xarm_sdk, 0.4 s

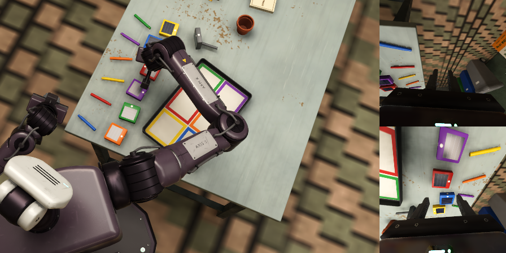R 504 -415 91, 37 -14 -92, 52 85 8, 68. L 461 -55 108, 58 -14 -80, 57 77 28, 24. Camera -97 -174 1561, 22 -18 -96, -34 -94 10
right.set_servo_cartesian([504.3, -415.4, 91.0, 175.1, 22.5, 146.8])
right.set_gripper_position(526)
left.set_servo_cartesian([461.3, -54.9, 107.8, 160.8, 31.8, 133.0])
left.set_gripper_position(183)

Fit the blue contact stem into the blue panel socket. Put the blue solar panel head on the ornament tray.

right.set_servo_cartesian([566.1, -423.8, 54.5, 180.2, 25.8, 140.7])
left.set_servo_cartesian([460.9, -62.4, 108.3, 153.2, 33.7, 112.9])
